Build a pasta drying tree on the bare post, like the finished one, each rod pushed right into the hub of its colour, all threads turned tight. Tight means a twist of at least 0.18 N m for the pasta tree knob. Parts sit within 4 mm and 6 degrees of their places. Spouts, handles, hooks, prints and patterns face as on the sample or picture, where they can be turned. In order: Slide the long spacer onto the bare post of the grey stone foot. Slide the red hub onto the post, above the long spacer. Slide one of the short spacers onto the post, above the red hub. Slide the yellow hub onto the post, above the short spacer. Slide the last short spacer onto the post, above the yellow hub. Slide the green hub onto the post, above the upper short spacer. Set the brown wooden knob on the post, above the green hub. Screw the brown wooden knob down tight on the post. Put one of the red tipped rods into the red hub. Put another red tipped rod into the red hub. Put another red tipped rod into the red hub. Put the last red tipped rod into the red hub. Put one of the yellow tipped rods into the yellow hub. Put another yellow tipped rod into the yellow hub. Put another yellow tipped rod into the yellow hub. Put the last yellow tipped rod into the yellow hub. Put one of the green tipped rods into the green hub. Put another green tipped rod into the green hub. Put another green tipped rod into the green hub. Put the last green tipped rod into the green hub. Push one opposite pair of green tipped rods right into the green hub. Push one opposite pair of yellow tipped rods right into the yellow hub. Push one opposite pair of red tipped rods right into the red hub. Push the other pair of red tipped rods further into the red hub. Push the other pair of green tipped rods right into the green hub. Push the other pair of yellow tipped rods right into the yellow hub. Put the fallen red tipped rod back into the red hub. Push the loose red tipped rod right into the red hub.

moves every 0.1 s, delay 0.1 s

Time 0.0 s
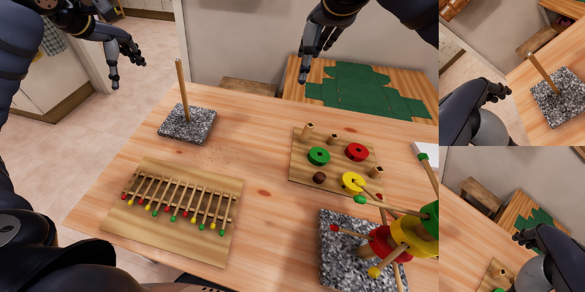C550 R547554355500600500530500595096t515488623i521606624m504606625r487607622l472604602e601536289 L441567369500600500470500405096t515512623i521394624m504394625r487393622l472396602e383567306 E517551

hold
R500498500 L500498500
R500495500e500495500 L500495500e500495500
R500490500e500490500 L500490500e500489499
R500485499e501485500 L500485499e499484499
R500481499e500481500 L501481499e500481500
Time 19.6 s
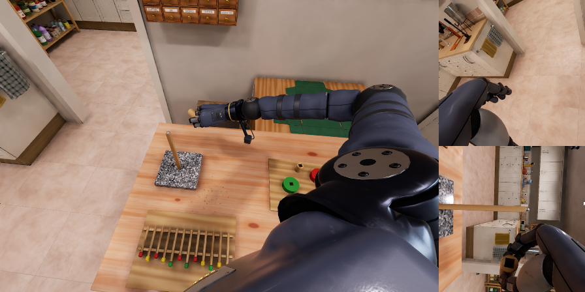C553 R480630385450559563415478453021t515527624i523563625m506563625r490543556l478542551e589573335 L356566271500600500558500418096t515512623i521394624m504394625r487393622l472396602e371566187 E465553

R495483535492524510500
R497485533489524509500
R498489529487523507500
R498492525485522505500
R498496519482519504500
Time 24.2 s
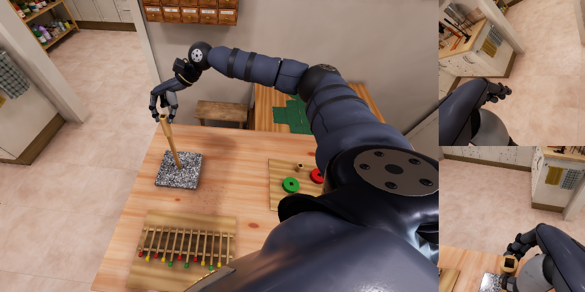C553 R455609362487587453404501529021t515528624i523563625m506564625r490543556l478542551e559570350 L356566271500600500558500418096t515512623i521394624m504394625r487393622l472396602e371566187 E465553

hold
hold
R500510500
R500521500
R501532500
R501540500
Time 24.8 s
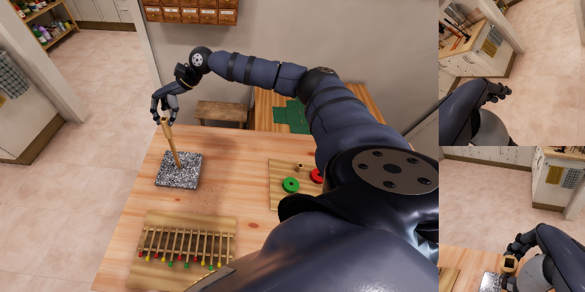C553 R455612362487587453404501529021t515528624i523563625m506564625r490543556l478542551e559572349 L356566271500600500558500418096t515512623i521394624m504394625r487393622l472396602e371566187 E465553

R500544500e496516496
R501544500
R501544500
R501544500
R501544500
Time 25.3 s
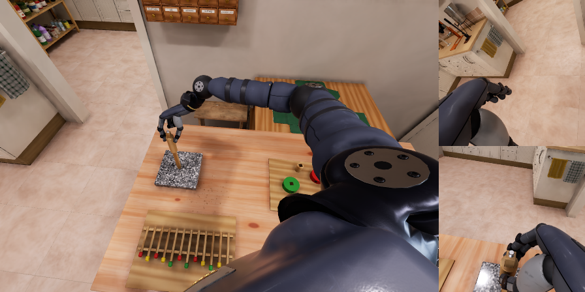C553 R456634362487587453404501529021t515528624i523563625m506564625r490543556l478542551e556582347 L356566271500600500558500418096t515512623i521394624m504394625r487393622l472396602e371566187 E465553

R501544500
R500541499
R500537499e489515492
R501530500e490511494
R501522500
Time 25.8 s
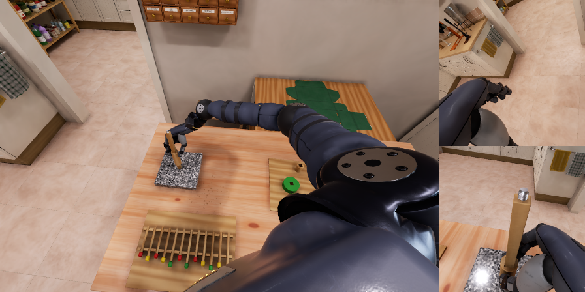C553 R456660362487587453404501529021t515528624i523563625m506564625r490543556l478542551e550593342 L356566271500600500558500418096t515512623i521394624m504394625r487393622l472396602e371566187 E465553

R501515500
R501509500
R501505500
R501503500
hold
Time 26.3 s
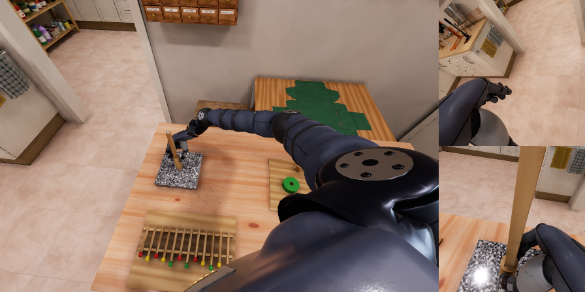C553 R456668362487587453404501529021t515528624i524563625m506564625r490543556l478542551e547596340 L356566271500600500558500418096t515512623i521394624m504394625r487393622l472396602e371566187 E465553

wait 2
Rt501508498i499496499m500495498
R501499501t500499500i500499500m500499500
Rt500498500i500501500m500501500
R501499501t500497500i500502500m500502500
R502496504t500497500i500504500m500504500
R503493507t500493500i500509500m500508500r500499502l500499501
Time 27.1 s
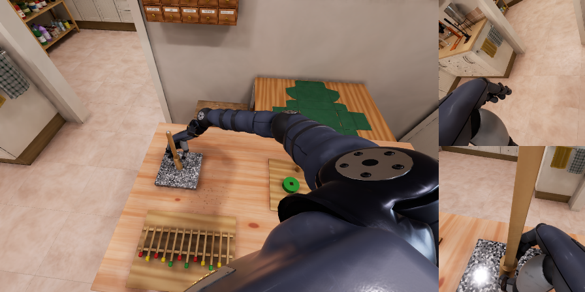C553 R456668362487587453404501529025t515526624i524566626m506566625r490543556l478542551e547596340 L356566271500600500558500418096t515512623i521394624m504394625r487393622l472396602e371566187 E465553

R509489514t500485500i500518499m500516500r500498504l501498505
R518486520500499500500t500479500i500524499m500522500r500499503l500499503
R533490521500493500500t500482500m500519500r500499506l501498503
R547498518500485500500t500489500i500509500r500499505l501498503
R554505512500479499500r500499505
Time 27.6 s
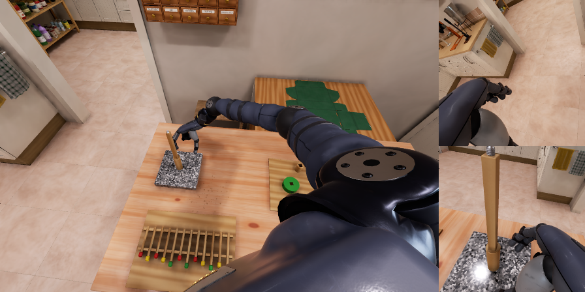C553 R468663372491587452402501521073t515503624i524592625m506591626r490541562l478539555e550594342 L356566271500600500558500418096t515512623i521394624m504394625r487393622l472396602e371566187 E465553

R556508505500477499500r500500502l500500502e499494503
R557509499500477499500r500500502l500500501
R557509496501477498500l500500501
R558508493501478497500l500500501
R558507492501478497500
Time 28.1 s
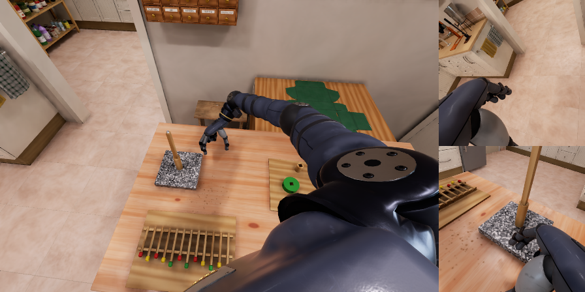C553 R500667373512588454402503479078t515500624i524593625m506593625r490540566l479538558e552592342 L356566271500600500558500418096t515512623i521394624m504394625r487393622l472396602e371566187 E465553

R558506491500478497500l500501501
R557505490500478497500
R557504489499477498500
R558504488499476498500e520492499
R558503487499475498500
